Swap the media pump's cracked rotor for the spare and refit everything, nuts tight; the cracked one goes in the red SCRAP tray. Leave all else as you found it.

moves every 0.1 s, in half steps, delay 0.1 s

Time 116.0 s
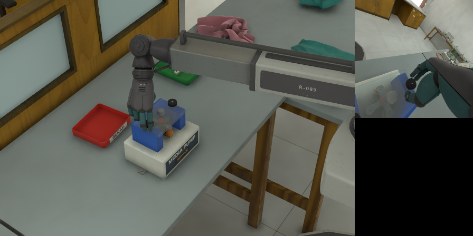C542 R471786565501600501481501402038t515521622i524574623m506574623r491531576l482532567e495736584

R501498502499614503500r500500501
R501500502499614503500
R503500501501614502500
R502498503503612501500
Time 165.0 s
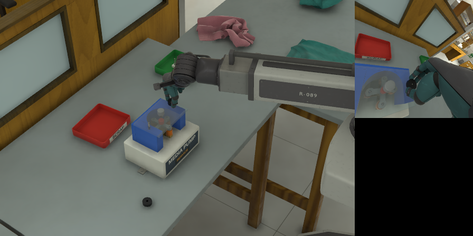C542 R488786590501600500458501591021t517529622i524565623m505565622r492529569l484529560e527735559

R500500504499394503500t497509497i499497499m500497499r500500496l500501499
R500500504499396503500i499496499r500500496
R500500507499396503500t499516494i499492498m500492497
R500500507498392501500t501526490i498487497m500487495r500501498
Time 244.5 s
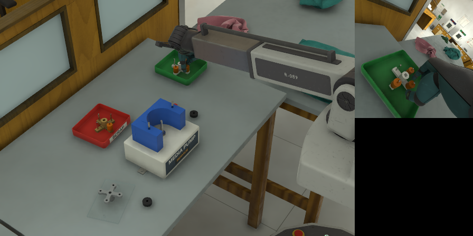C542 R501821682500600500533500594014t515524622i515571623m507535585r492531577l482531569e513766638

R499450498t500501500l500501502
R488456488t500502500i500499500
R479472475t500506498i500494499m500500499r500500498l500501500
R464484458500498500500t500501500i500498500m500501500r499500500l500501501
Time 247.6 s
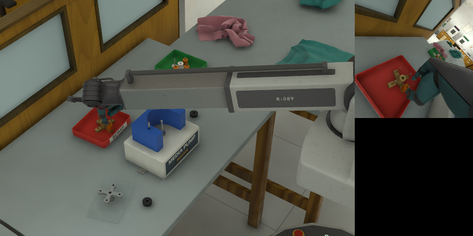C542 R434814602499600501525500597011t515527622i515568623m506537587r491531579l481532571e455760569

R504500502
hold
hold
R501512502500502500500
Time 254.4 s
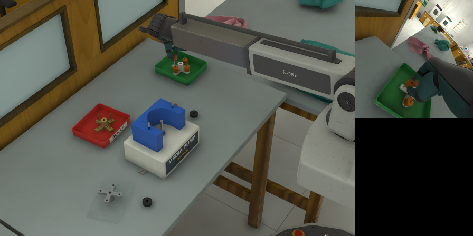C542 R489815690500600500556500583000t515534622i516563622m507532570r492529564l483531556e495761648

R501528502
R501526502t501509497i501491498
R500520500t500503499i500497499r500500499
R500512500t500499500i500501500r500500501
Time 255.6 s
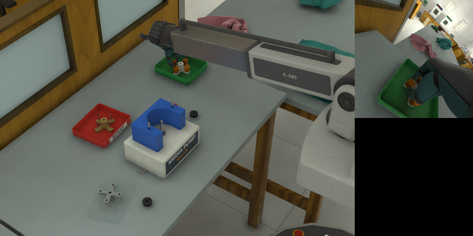C542 R490823690500600500556500583007t515528622i516568622m507532572r493529566l483531557e495768648

R499498503i499502501m500503510l499501509
R499488503m500502506l500501506
R500476500m500502506r500501503l500501503
R500464500r500501503l500501502
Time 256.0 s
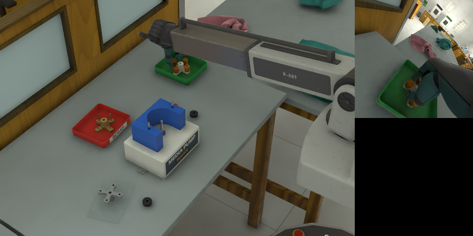C542 R489821690500600500556500583013t515525622i515571623m507535581r492530574l482531566e495767648

R500460500t500501500i500498500m499501503l500501502
R503470498500492500500m499501504r499501502l500501504
R505482497500482500500m500501503
R509490495500468500500l500500502
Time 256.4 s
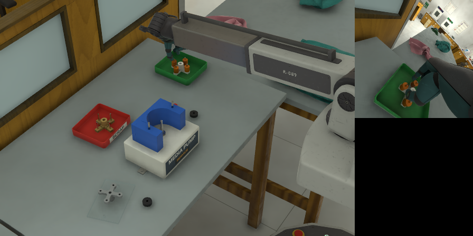C542 R490814690500600500552500585013t515525622i515570623m506536586r491531577l482532570e496760648

R510492494500456500500
R514490492500446500500
R517488490500440500500
R516490491500444500500
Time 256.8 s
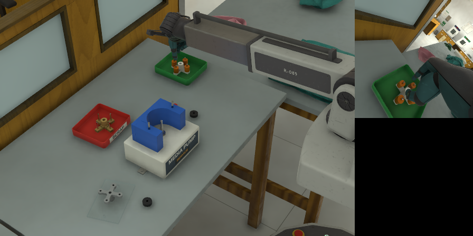C542 R492811688500600500519500598013t515525622i515569623m507536586r491531578l481532570e506758643

R512492493501454502500
R509498495499468503500
R505506497498480501500
R502514499500490500500
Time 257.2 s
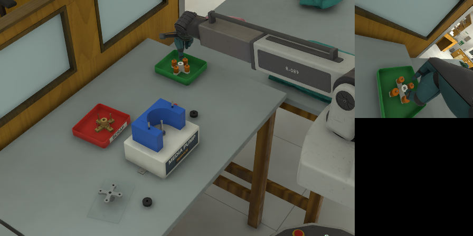C542 R495810686500600500488500599013t515525622i515569623m507536586r491531578l481532570e518756641

R500518500
R498514501
R499508503
R501504502
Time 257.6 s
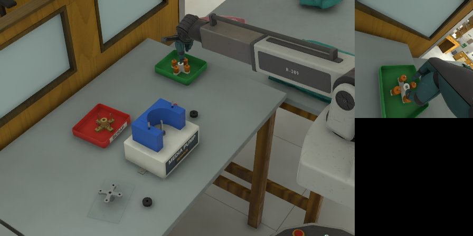C542 R495813686500600500485500599013t515525622i515569623m507536586r491531578l481532570e519759641

hold
hold
R501512502500498500500
R501526502500496500500
R499532503
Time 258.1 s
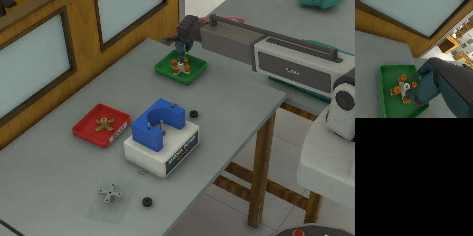C542 R495815687500600501484499599013t515525622i515569623m507536586r491531578l481532570e520760641

R499530503500498500500t500501500i501496500
R500522500t500505500i501493499
R500514500
Rt500504500
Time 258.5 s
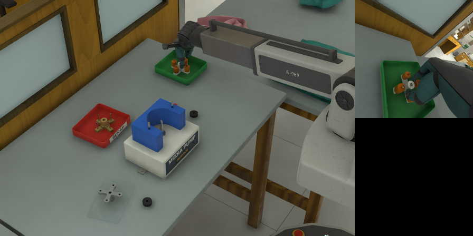C542 R495821687500600500482500598010t515527622i516566623m507536586r491531578l481532570e520765642

Rt500501500i499503501
Rt501507498i501497500m500499499r500500498l501500499
Rt501514495i501489497m500498496r501499496l502499496
Rt502517494i503484496
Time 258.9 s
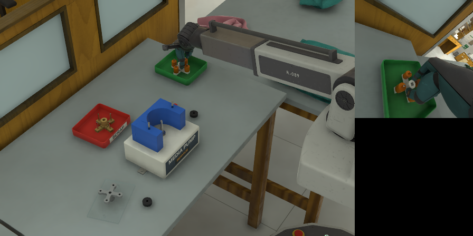C542 R495821687500600500482499598007t515529622i515565623m507536586r491531578l481532570e520766642

Rt501515494i502485496m500498496r500499496l502500496
R500498500t501516495i502484496m500498496r500499496l502500496
R500488500i502484496m500498496r500499496
R498474501m500499496r500499496l501499496
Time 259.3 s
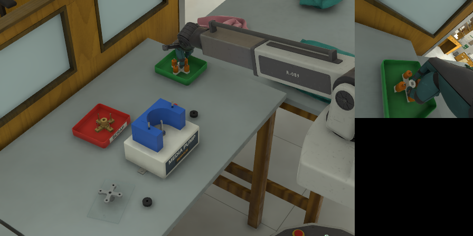C542 R495822687500600500482499598002t515532621i516564622m507534582r492530574l483531566e520766642

R500460500m500499496r500499496l500499496
R500452500m500499496r500499496
R501460502m500499496r500499496l500500497
R501476502m500499496r500499496
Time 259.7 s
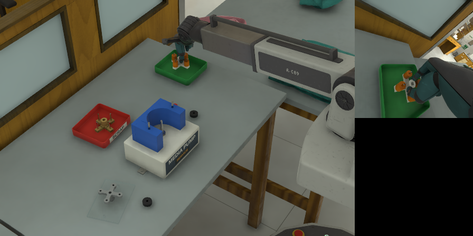C542 R495813687500600501482499598001t515532621i516564622m507532576r492529569l483530560e520759641

R498488501
R498496501m500500497r500500497l501501499
hold
hold
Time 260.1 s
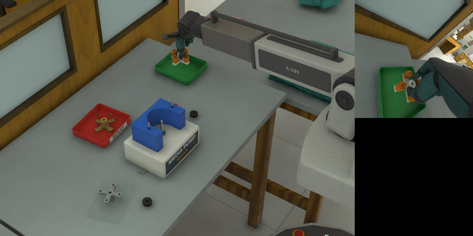C542 R495810687500600500482500598000t515532621i516564622m507531573r492528566l483530558e520756642

Rt502515494m500501498r500501498 B496500500
B483500500
B469501500
B461501500
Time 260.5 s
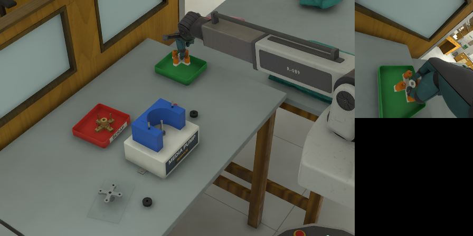C542 R497811686500600500482500598001t516533621i516564622m507532570r492529565l484531557e523756640

B462501500
B472500500
hold
hold
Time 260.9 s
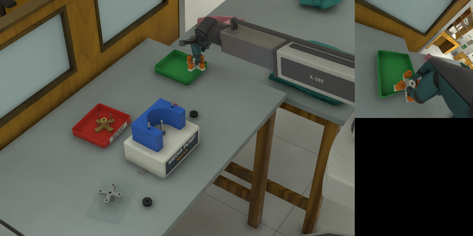C542 R511809675499600501482499598001t516533621i516564622m507533570r492529565l484531557e535756631

hold
Rt500514495i502483496r499500498
hold
hold
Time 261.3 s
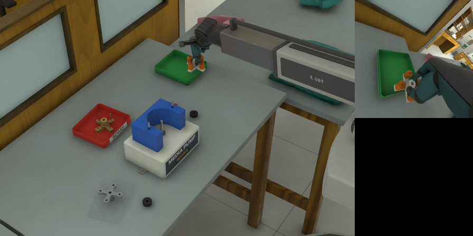C542 R510811676500600500482500598001t516533621i516564622m507533570r492529565l484531557e535756631

hold
R498498501t501517494i502486496l500500501
R500488500
R498478497500498500500
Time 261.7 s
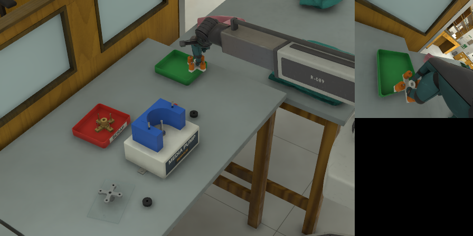C542 R510810676500600500482499598001t516531622i516562622m507533570r492529564l483531556e535756631

R496468486500494500500
R490460471500486500500
R483458452500476500500
R479458431500468500500
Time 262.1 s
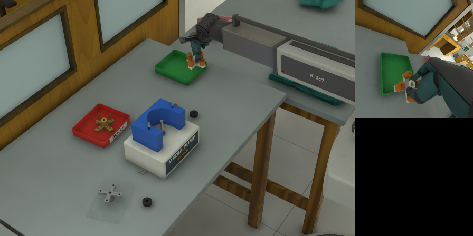C542 R510805674500600501479499598001t516531622i516562622m507533570r492529564l483531557e536750628

R474452416500462500500
R470448409498458501500
R470448404497456499500
R468450401499454498500
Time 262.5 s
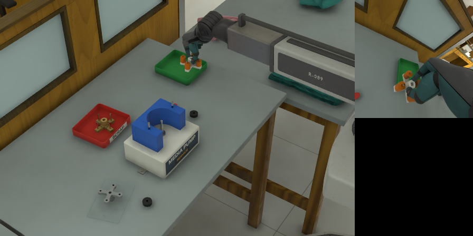C542 R504793655500600501451499587001t516531622i516562622m507533570r492529564l483531557e538741615

R467454399498452501500
R467456399498452501500
R466462397498452501500
R465468396498450501500
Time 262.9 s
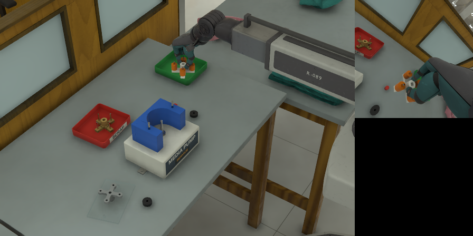C542 R497783632500600501424499565001t516531622i516562622m507533570r492529564l483531557e539732600

R466474395497450499500
R465478393497450499500
R465484393497450499500
R465488393497450502500
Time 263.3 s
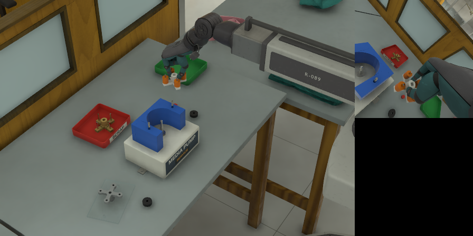C542 R489776608500600502405500532001t516531622i516562622m507533570r492529564l483531557e537727588

R467492399497452502500
R469494411497458499500
R476506431497466499500
R481520448498474501500
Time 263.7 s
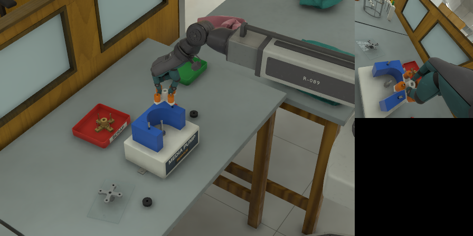C542 R482774586500600501400500497001t516531622i516562622m507533570r492529564l483531557e532725578

R489532469498484501500
R494540485497492499500
R497536495
R500524500
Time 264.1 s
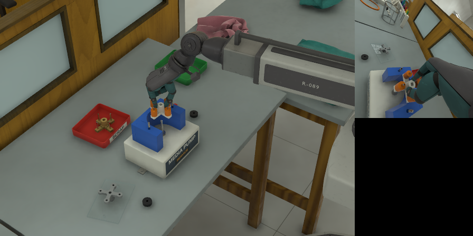C542 R480781578500600501401500483001t516531622i516562622m507533570r492529564l483531557e529731575

R501512502
R499506503
hold
hold
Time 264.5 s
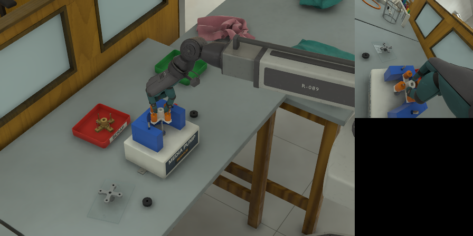C542 R479785577500600500401500483001t516531622i516562622m507533570r492529564l483531557e529734575

hold
hold
hold
R502500503
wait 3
R500506504500492500500
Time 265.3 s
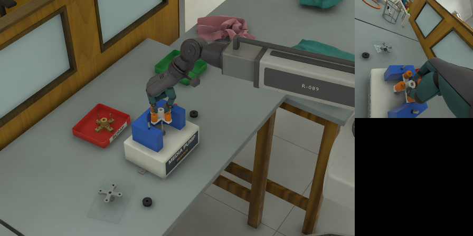C542 R480785578500600500401500483001t516531622i516562622m507533570r492529564l483531557e529734575

R500514504500486500500
R502518503500488500500
R502516503500492500500
R499510503
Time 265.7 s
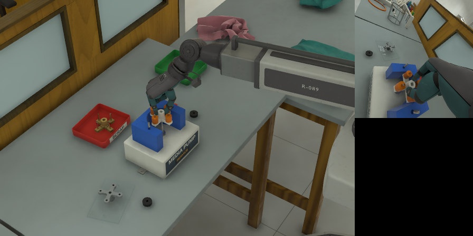C542 R480787578500600500403500477001t516531622i516562622m507533570r492529564l483531557e528736577

R499506503
hold
hold
hold
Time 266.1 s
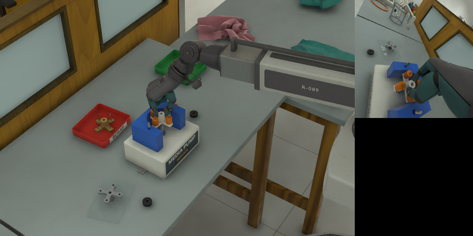C542 R480789578500600500403500474001t516531622i516562622m507533570r492529564l483531557e528738577

R499512503
R499524503
R499526503
R501522502
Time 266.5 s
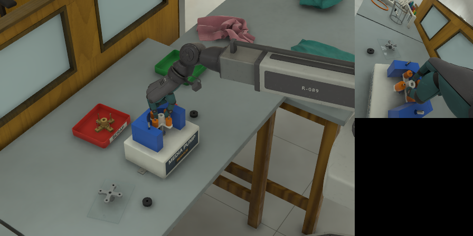C542 R480792578500600501403500474001t516531622i516562622m507533570r492529564l483531557e528740577

R501514502
R499510503
hold
hold
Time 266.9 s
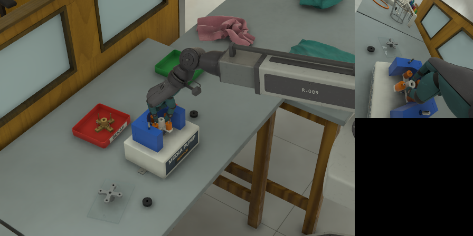C542 R479796578500600500403500474001t516531622i516562622m507533570r492529564l483531557e527743577

hold
R501510502
R501520502
R499522503
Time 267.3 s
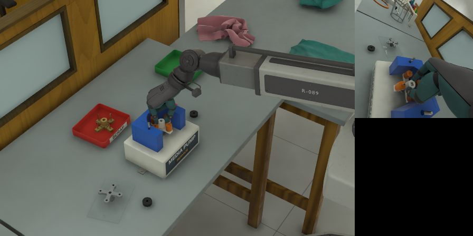C542 R480797578500600500403500474001t516531622i516562622m507533570r492529564l483531557e528744577

R499520503t500513495i502489497r500500499
R501514502t500504499i501496500l501500500
R501508502t500499500i500501500r500500499l500500499
Rr499500500l499500500
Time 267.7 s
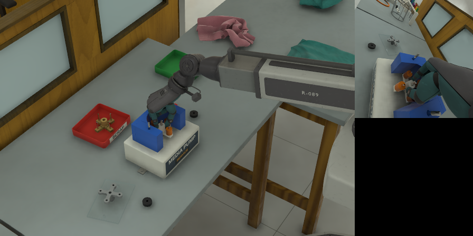C542 R480801578500600500403500474003t516530622i516563622m507533570r492529564l483531556e527747577

R499502503t500499500i499501500r499500500l500500501
Rr500500501l500500501
Rt500497500i499503500r501500500
Rt500494500i500507501m500500504r500500503l500500502
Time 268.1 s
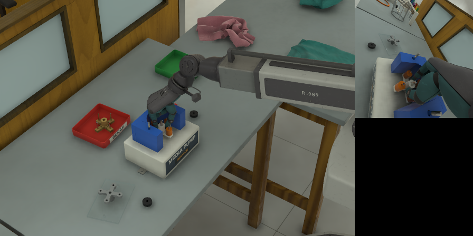C542 R479801578500600501403500474005t516529622i515564623m507533570r492529565l482531556e527748577

Rt499495500m500501505r500501507l501499506
Rt499501500i500502500m500502511r500501505l500500510
Rt499500500i500501500m500501506r500501503l500500505
Rt500499500i500501500m500501504r500501503l500502508
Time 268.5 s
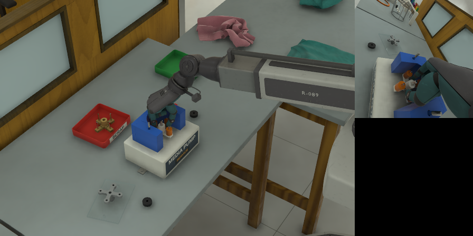C542 R479802578500600501403500474012t515525622i515570623m507534578r492529571l482530564e527748577

Rm499501506r499501504
Rr499501505
R499492503r499502506
R499482503m500501503r499502506l501501502
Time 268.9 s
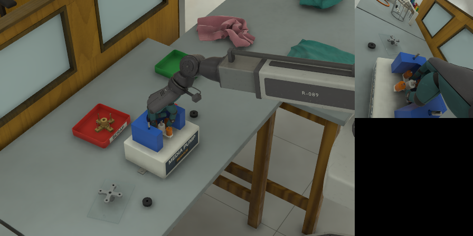C542 R480801578500600501403500474014t515524622i515571623m506535584r491530576l482532569e527748577

R501466502m500501502r500502504
R501446502r500500499
R495432496500498500500
R488428488i500499500
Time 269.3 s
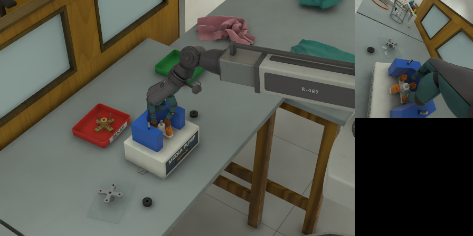C542 R480792578500600501403500474015t515524622i515571623m506536587r491532580l482532570e528741577

R480438474500496500500t500501500
R470454460498492501500
R457476442498490501500
R445496426499488498500t500501500
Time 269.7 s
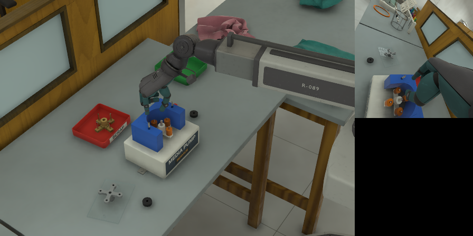C542 R475780572499600501404500471014t515524622i516570623m506536587r491532579l482532570e524730573

R437512416500488500500
R435528413498486501500
R438542413498486501500
R441554419498488501500
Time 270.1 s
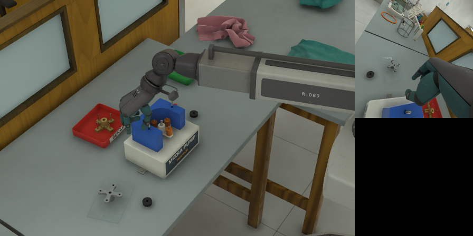C542 R460783551500600501408500461013t515525622i516570623m506536587r491532579l482532570e510732560

R443562422498488501500
R445568426498488501500
R450564434499490503500
R458560444499492503500
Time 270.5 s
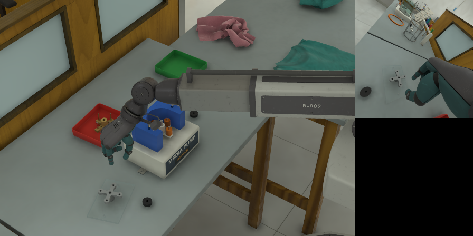C542 R449795535500600500412500453013t515525622i516570623m506536587r491532579l482532570e496743548

R471554459500494500500
R481550476500496500500
R491542489
R497528499
